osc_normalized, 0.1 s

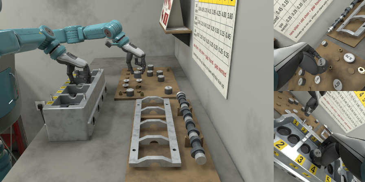R 527 -3 110, 3 0 -100, 99 11 3, 17, tips 15 25 124, 16 70 125, 6 45 63. L 725 203 98, 2 0 -100, -100 5 -2, 17, tips 15 -25 124, 15 -69 125, 6 -45 62. Base. Camera 877 -846 430, -14 92 -38, 99 13 -4

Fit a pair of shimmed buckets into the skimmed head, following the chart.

[0.000, 0.000, 0.000, 0.000, 0.000, 0.000, 0.97, 0.000, 0.000, 0.000, 0.000, 0.000, 0.000, 0.000, 0.000, 0.000, 0.000, 0.000, 0.000, 0.000, 0.000, 0.000, 0.96, 0.000, 0.000, 0.000, 0.000, 0.000, 0.000, 0.000, 0.000, 0.000, 0.000, 0.000, 0.000]
